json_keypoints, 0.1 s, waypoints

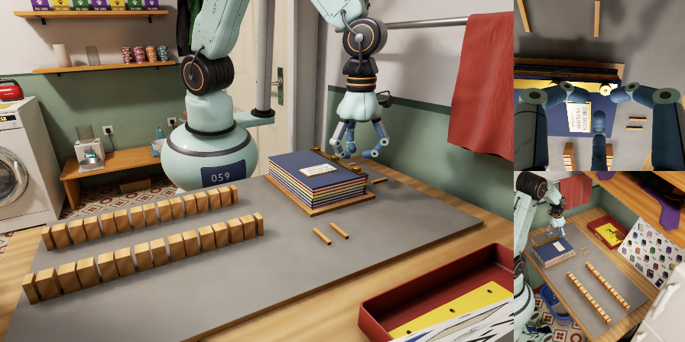R 374 220 107, 0 0 -100, 90 -45 0, 31, tips 0 -23 132, 20 12 133, -20 12 133. Base. Camera 884 -243 363, -84 36 -40, 41 91 -4
{"arm": {"points": [373.9, 219.5, 227.1, 351.8, 231.0, 107.1, 397.2, 208.4, 107.2], "thumb": [0.0, -23.0, 132.2], "index": [20.4, 11.9, 132.9], "middle": [-20.4, 11.5, 132.9]}, "base": [0.0, 0.0, 0.000]}

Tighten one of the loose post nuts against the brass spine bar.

{"arm": {"points": [364.5, 218.9, 229.3, 340.1, 214.4, 109.2, 389.7, 224.4, 109.4], "thumb": [0.0, -23.5, 132.4], "index": [20.4, 11.5, 131.9], "middle": [-20.2, 11.5, 133.0]}, "base": [-0.6, -0.1, 0.000]}
